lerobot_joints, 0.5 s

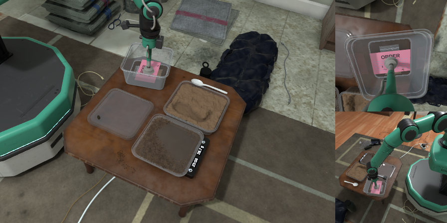R joints -36 67 23 54 0 36 23, 478 304 265, 0 0 -100, -22 98 0, 40. Torso joints 299. Camera 817 -417 986, -20 61 -77, 91 40 8
{"j1.pos": -35.8, "j2.pos": 66.8, "j3.pos": 23.0, "j4.pos": 54.2, "j5.pos": 0.4, "j6.pos": 36.1, "j7.pos": 22.8, "grip.pos": 100, "t1.pos": 298.8}

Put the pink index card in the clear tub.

{"j1.pos": -35.8, "j2.pos": 60.9, "j3.pos": 23.8, "j4.pos": 58.3, "j5.pos": 0.4, "j6.pos": 37.2, "j7.pos": 22.7, "grip.pos": 100, "t1.pos": 298.8}
